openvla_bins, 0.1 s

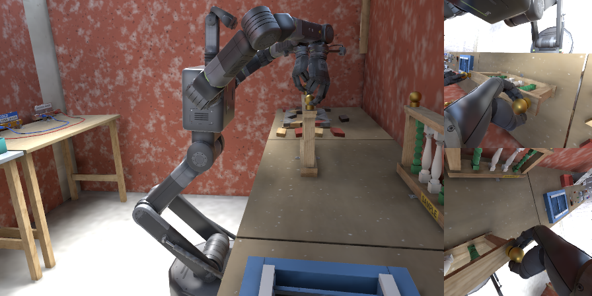R 320 -176 1206, -32 79 52, 22 60 -77, 29, tips 16 24 124, 23 67 126, 6 70 126, -10 43 56, -22 42 51. L 396 -287 1582, 52 81 26, 64 -57 51, 30, tips 14 -24 124, 24 -68 125, 6 -69 125, -10 -42 56, -22 -42 51. Base. Camera 1267, -6 -96 -27

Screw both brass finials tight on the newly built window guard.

128 128 128 130 161 138 38 128 127 128 128 128 128 128 128 128 128 128 128 128 128 128 128 128 128 130 157 136 41 128 128 128 128 128 128 128 128 128 128 128 128 128 128 128 128 128 128
